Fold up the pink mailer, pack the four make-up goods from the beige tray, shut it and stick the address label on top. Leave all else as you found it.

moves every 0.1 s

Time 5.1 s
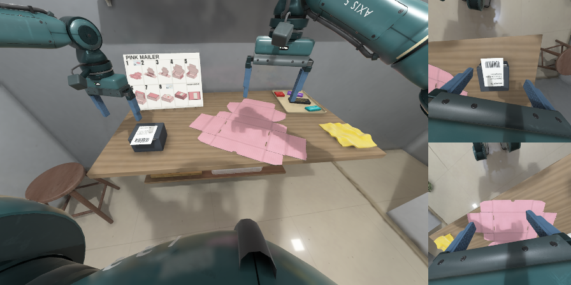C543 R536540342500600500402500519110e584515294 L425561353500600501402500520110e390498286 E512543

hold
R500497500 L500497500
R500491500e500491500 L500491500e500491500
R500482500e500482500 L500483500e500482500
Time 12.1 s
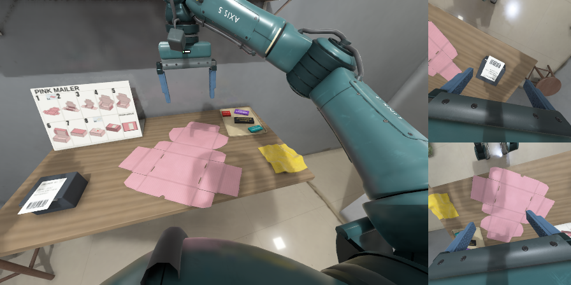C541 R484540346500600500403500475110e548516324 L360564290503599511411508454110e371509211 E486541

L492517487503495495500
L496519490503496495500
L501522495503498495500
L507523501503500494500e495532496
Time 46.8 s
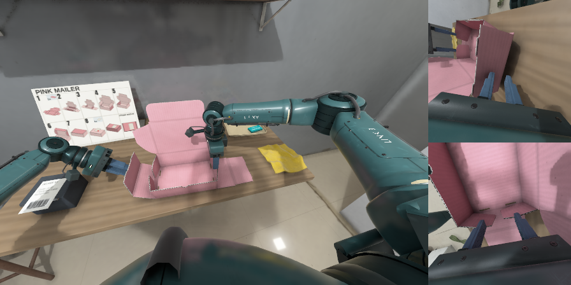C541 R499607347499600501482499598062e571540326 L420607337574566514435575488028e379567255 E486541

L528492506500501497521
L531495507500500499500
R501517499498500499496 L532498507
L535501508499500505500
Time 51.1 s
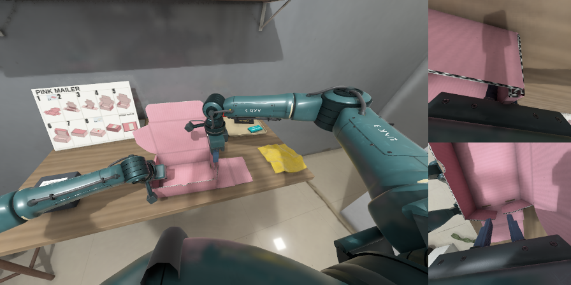C541 R500601347500600501482499598032e571537326 L440622341490585551402500482009e386564269 E486541

R499502502499500500497
hold
R499502502500500500497
hold
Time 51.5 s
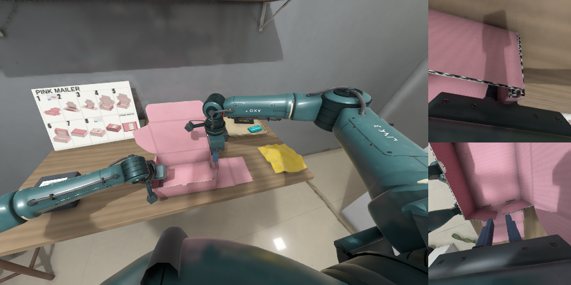C541 R500601347499600500482500598026e571537326 L440622341490585551402500482009e386564269 E486541

R499502503500500500497
hold
R499502502499500499497
hold
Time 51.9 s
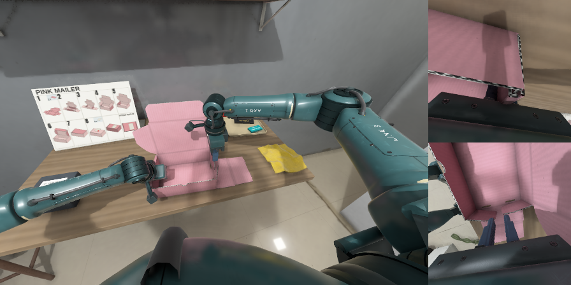C541 R500601347500600500482500598020e571537326 L440622341490586551402499482009e386564269 E486541

R499502502500500500497
hold
R500501503499500500497
hold
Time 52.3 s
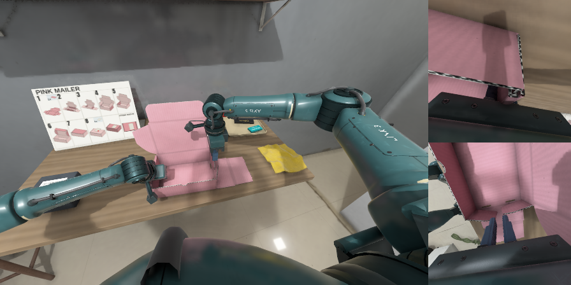C541 R500601347500600500482499598014e571537326 L440622341490586551402499482009e386564269 E486541

R499502502500500500497
R499502502500500500500
R499502502499500500497
hold
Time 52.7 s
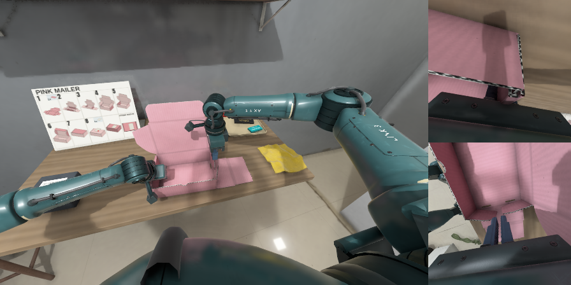C541 R500600347499600500482500598007e571537326 L440622341490586551402499482009e387564269 E486541

R499502502500500500497
hold
hold
L499522501
L499518501
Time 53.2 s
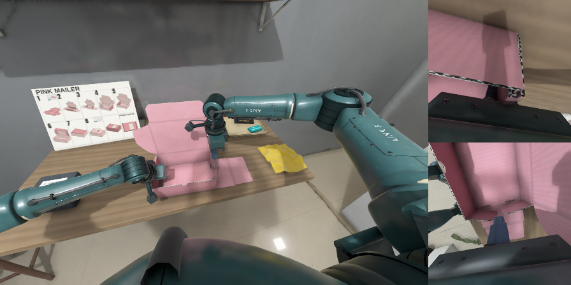C541 R500601347499600500482500598000e571537326 L440622341490586551402499482009e387564269 E486541

L499514501
L499511501
hold
hold
hold
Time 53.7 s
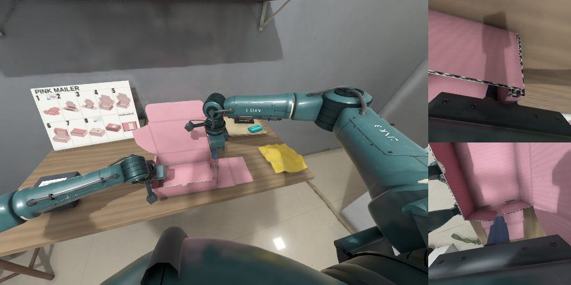C541 R500600347499600500482500598000e572537326 L440622341490586550402500482009e387564268 E486541

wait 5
R499501500
hold
hold
hold
R510501504500487499500 L499518501502500500509
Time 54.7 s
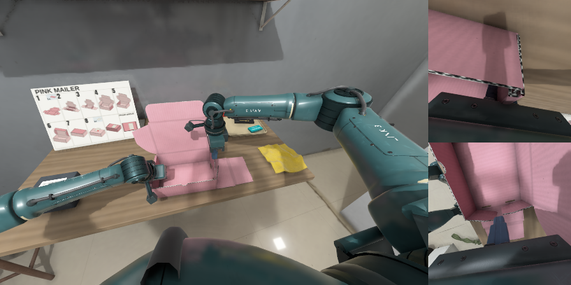C541 R500601347499600500482500598000e572537326 L440622341490586550402500482009e387564268 E486541

R521501507500474499500 L499524501
R526501510499469500500 L499525501
R525502510499469500500
R524502510500469499500e519496493
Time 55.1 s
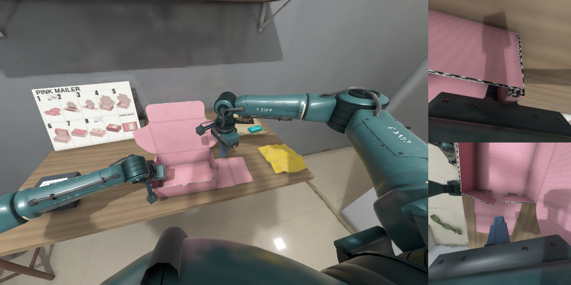C541 R510600350500600500444500583000e579537324 L440622341490586550402500482009e387564269 E486541

R525501510500468499500
R526501510499467500500 L499522501
R528503511499466500500 L499518501
R529507511500466499500 L499514501
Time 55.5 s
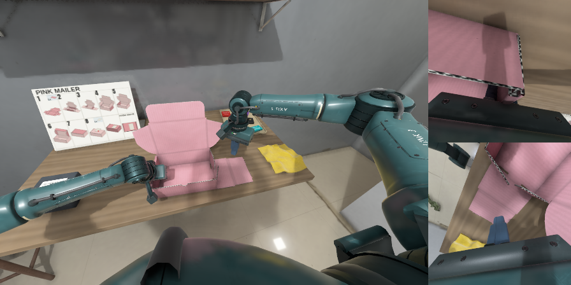C541 R520601353499600500415500552000e588537320 L440622341490586550402500482010e387564269 E486541

R529511509500467499500 L499511501
R527517507500472499500
R525524507500477499500
R527533506500478500500
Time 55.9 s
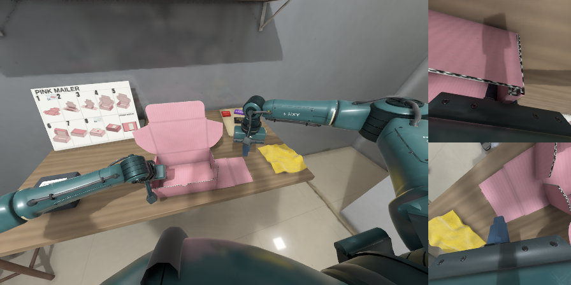C541 R533607356500600500400500506000e595540316 L440622341491586550402500482010e387564268 E486541

R528540506499479500500
R522536505500484499500
R511528503500491499500
R504522501
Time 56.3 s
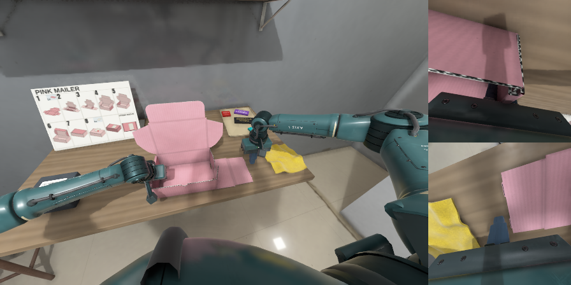C541 R542622358500600500402500482000e598545314 L440622341491586550402500482010e387564268 E486541

R500518500500499500500
R499510501
R500505501
L499511501
hold
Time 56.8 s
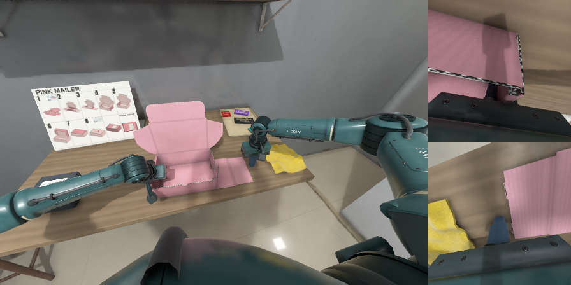C541 R542626358500600500402500481000e597547314 L440622341491586550402500482010e387564269 E486541

hold
R495504499 L499511501503500501490
R490503498500501500500
R486502496
R485501496e493498505
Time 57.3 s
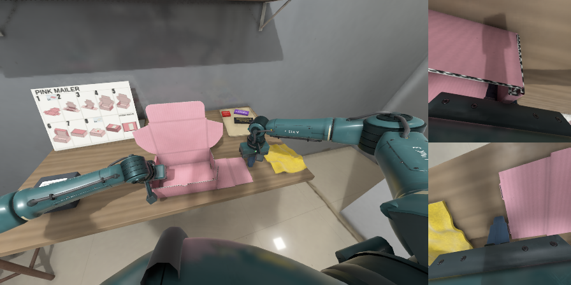C541 R539625357500600500402501482000e596547315 L440622341491586550402500482009e387564268 E486541

R491501498
R496499500
R495493500
R494486500
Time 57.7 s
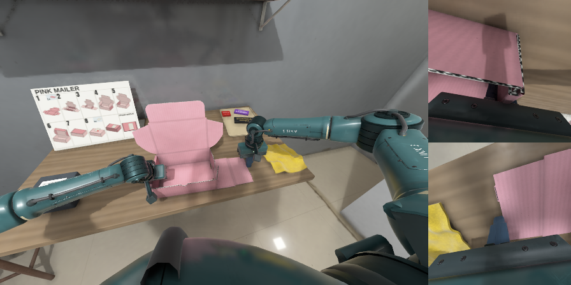C541 R538625356501600500402501482000e595545315 L440622341491586550402500482009e386564268 E486541

R492480499
R489478498499500503500
R487481498498502511500
R485486497496505520500
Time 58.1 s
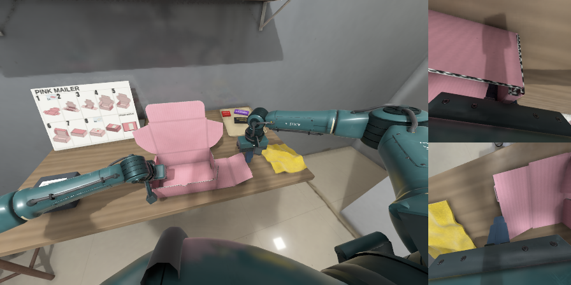C541 R536616356495600499401495484000e597543314 L440622341491586550402500482009e387564268 E486541

R483492496494507527500
R479496496492507531500
R479501496491507531500
R481505496491506528500
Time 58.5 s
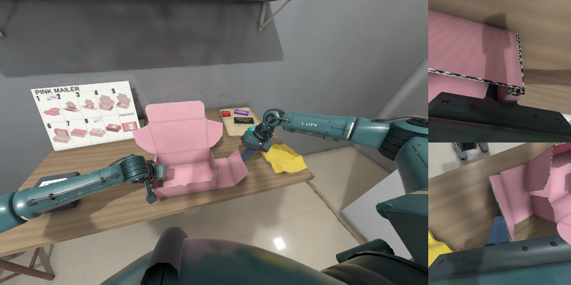C541 R530613355460592492409460494000e605548308 L440622341491586550402499482009e386564268 E486541

R486507498492506526500
R488512498493505522500
R487520498496503512500
R484525497499500503510e490510506
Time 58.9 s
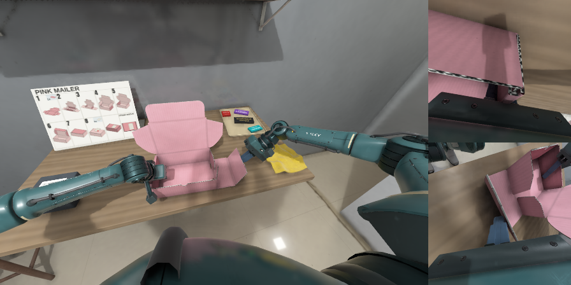C541 R524618353431571488428431507000e606556305 L440622341490586550402499482009e386564268 E486541

R488513498
R493497498500500501522
R492488498499501503500
R488485497498501504516
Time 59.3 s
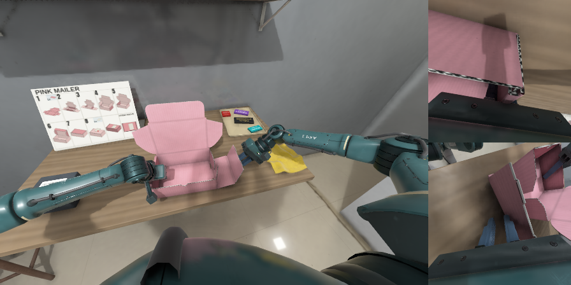C541 R522619353430570488429430507021e605556305 L440622341490586550402499482009e386564268 E486541

R484481496498500504500
R481478496498500504512
R476474495498500504500 L499511501503500501500
R472473495499500503508
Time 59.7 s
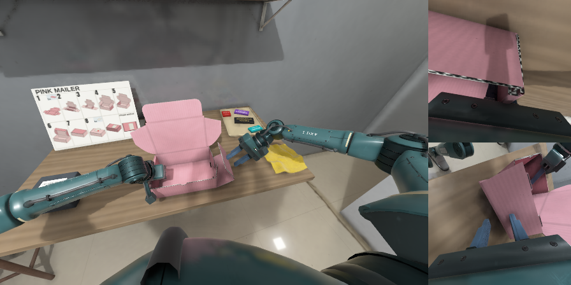C541 R515610351426565486433426510042e605554306 L440622341492586550402502482009e386564268 E486541

R470480495
R466487496
R462495500501499496500
R461500504504498491500e470490524
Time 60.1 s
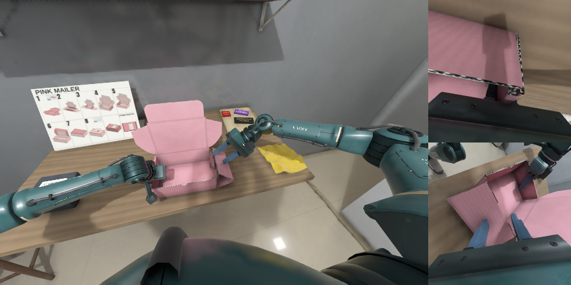C541 R504604349426565486433426510048e599553311 L440622341491586550402500482009e386564268 E486541

R472505504509497484500
R485510500513497479496
R490512499514496478500
R491512499514495478497
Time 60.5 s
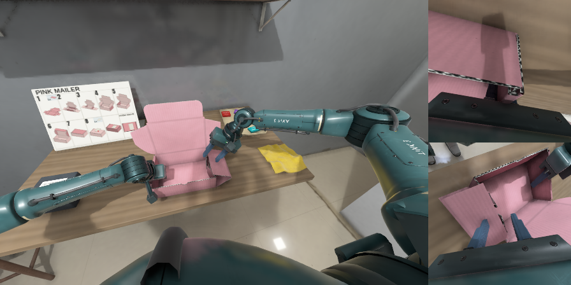C541 R495605349450586496414450496048e588543320 L439622341489586549402499479009e387564269 E486541

R492513499515496477507
R493514500516497477500
R493515500515498477515
R494516500515498478492
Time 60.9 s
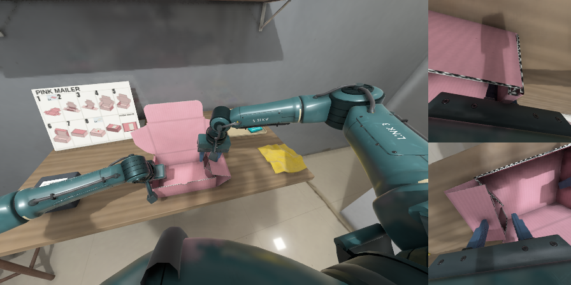C541 R493607349484597516402487484055e573534326 L439622341489586549402499479009e387564269 E486541

R500523502517499487500
R502529502519499499469e493507501
R501538502519499506500 Le499503497
R499503504499500500500e500500500 L499504503499500500500e500500500
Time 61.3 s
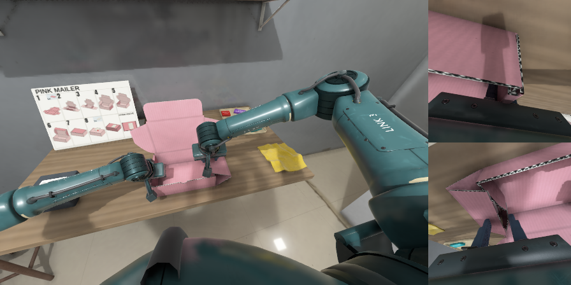C541 R495606350498591542401505484039e565529328 L439621342489586549402499479009e386563270 E486541

R496504504493500499508e500501500 Le499503499
R495505503498499503500
R501507499
hold
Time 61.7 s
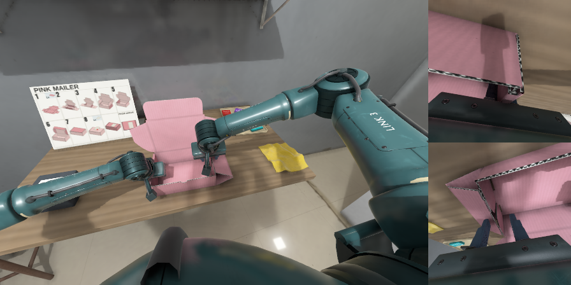C541 R495605350499591542402507484043e565528326 L439620341489586549402499479009e387563269 E486541

hold
R502489502493499503488 L500510500
R506473505486498505477 L500516500
R514463509482498507500 L500517500
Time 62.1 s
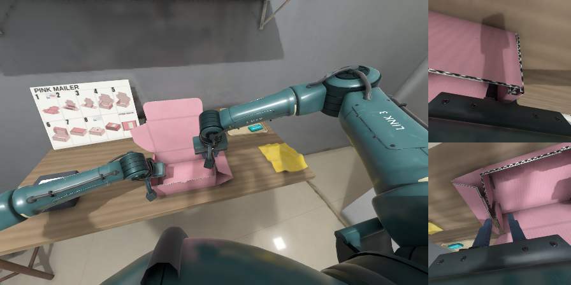C541 R496600350495594532402501481031e570526325 L439620342489586549402499480009e387563269 E486541

R523466510481498507479
R536477512482500509500
R546490512484501511494
R554501513486503514500
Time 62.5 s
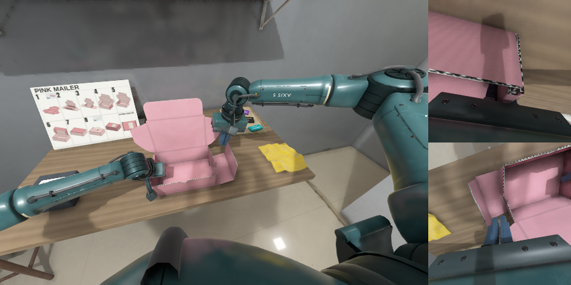C541 R508589354484598510403486482006e588527319 L439620342489586549402499479009e387563269 E486541

R555507512488504515495
R550514511489504516500
R539522509490503517500
R527533506490504518500
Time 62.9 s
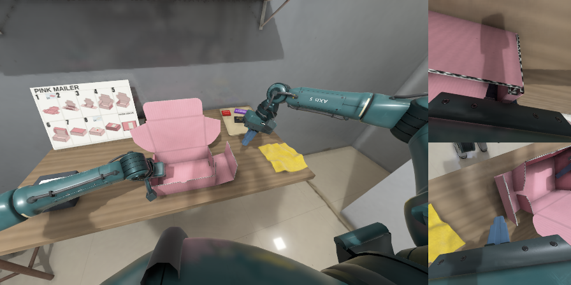C541 R531594358458590493410457492000e605536309 L439620342489586549402499479009e387563269 E486541

R517543503491505520500e512523488
R509549502492505520500
R505547501494504518500
R502531501496502512500
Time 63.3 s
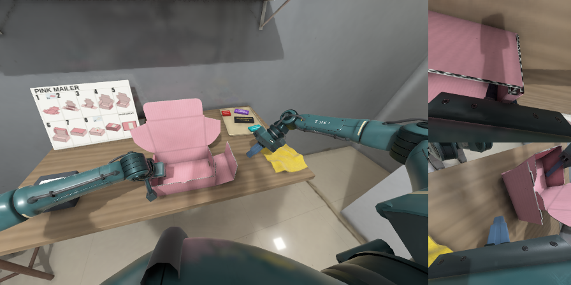C541 R536612359433573486426433505000e608548305 L439621342489586549402499479009e387563269 E486541

R500512501
hold
hold
hold
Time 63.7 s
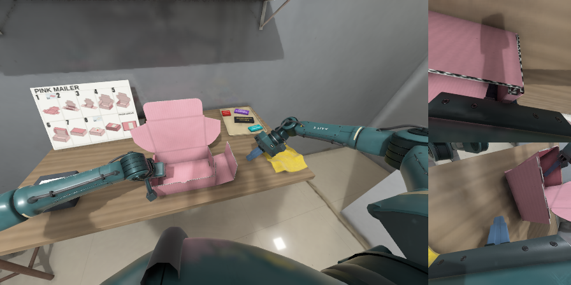C541 R536615359430570486429430506000e607550305 L439621342489586549402499479009e387563269 E486541

hold
hold
R500501502
hold
R500501501
R500501501
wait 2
R483508499500500499500
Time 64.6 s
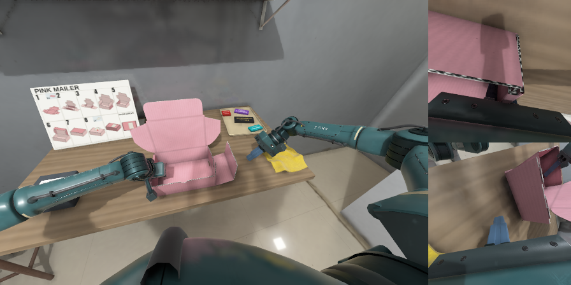C541 R536615359430570486429430506000e607550305 L439621342489586549402499479009e387563269 E486541

R466514497
R461515495500499499500
R466513496
R471508496500500499500e488501510
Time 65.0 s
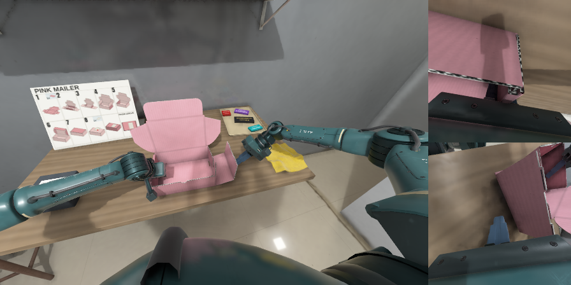C541 R523619357431571485428431505000e602553310 L439621342489586549402499479009e387563269 E486541

R476503497e491499507
R483495499500501501500e496496504
R489490499e499496502
R489489499499500502500e500495501
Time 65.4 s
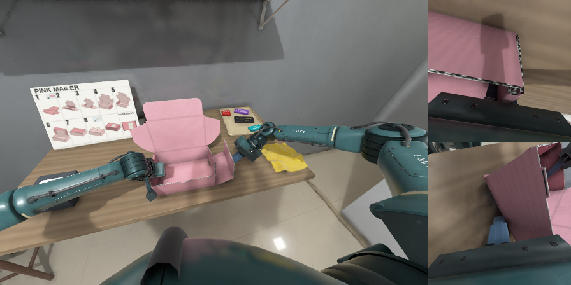C541 R514618355431571486428431505000e599551312 L439620342489586549402499479009e387563269 E486541

R490490500e499497501
R489490500e498496502
R486489499
R482488498
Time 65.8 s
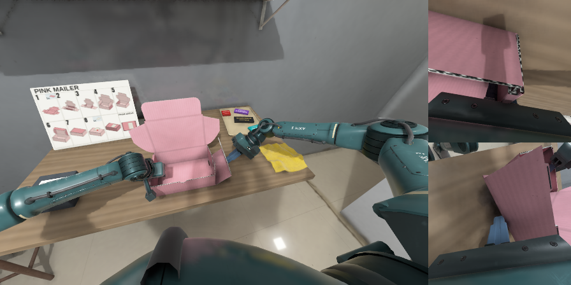C541 R511613354430570485429430506000e599550313 L439621342489586549402500479009e386563269 E486541

R486491499500500500500
R492496500
hold
hold
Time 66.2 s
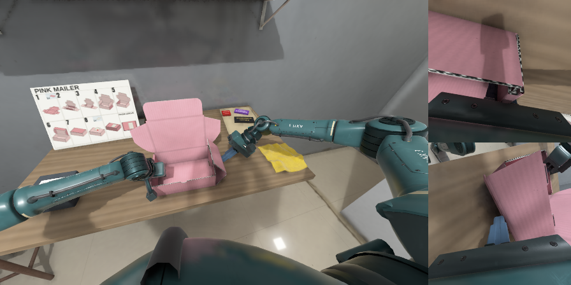C541 R507611353430570486429430505000e598549313 L439621342489586549402499479009e387563269 E486541

hold
R499501502
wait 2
R494496503500500500515
R488491504500500500524
R486490503
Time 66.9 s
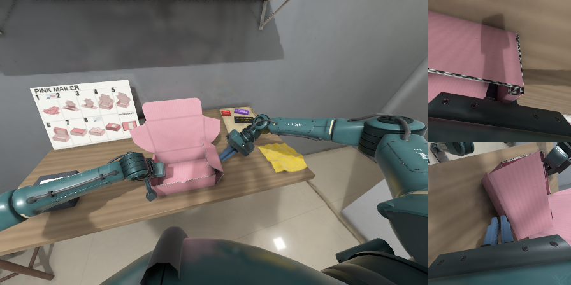C541 R505609354430570485428430505012e597548314 L439621342489586549402500479009e387563269 E486541

R488492502499500500522
R489493501
R489494501500500500511
R487495500
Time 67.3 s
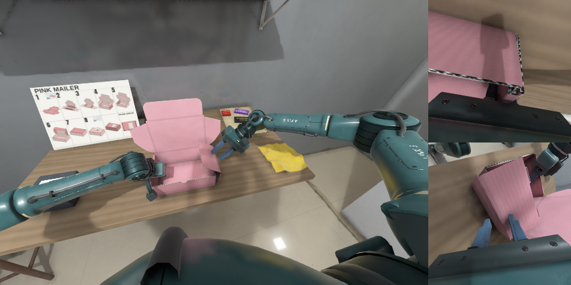C541 R500605354430570485428430505041e594546316 L439621342489586549402499479009e387563269 E486541

R485495499500500500508
R484495499
R486496500500500499497
R489500500506498491500
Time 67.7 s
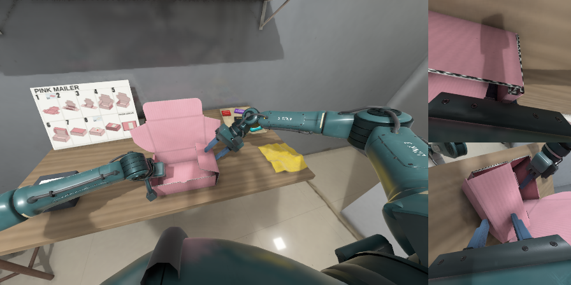C541 R495602353431571486428431505047e591545318 L439621342489586549402499479009e387563269 E486541

R492505499512497482500
R494507498515496478500e477465511
R496507498515496477500
R497508499515497476500
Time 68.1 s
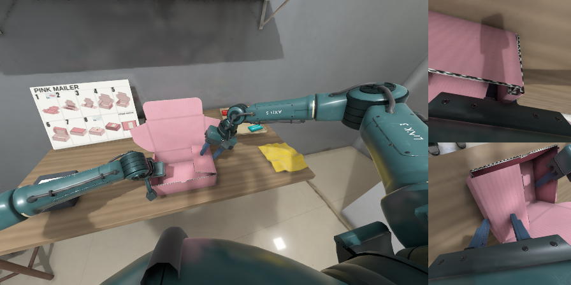C541 R492604352455590499411456489046e582532323 L439620342489586549402499479009e387563269 E486541

R497509500515498475500
R497508500515498474500
R498509500516499476492
R500515501518500487500
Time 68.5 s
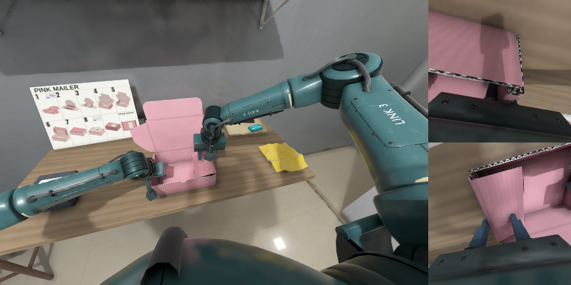C541 R492607351490597522402495480042e563521326 L439620342489586549402499479009e387563269 E486541

R502522501519500498486e490503502
R503528501518499504500e502519504
R502529499517499505500e507532505
R501522499511500503500e506527504
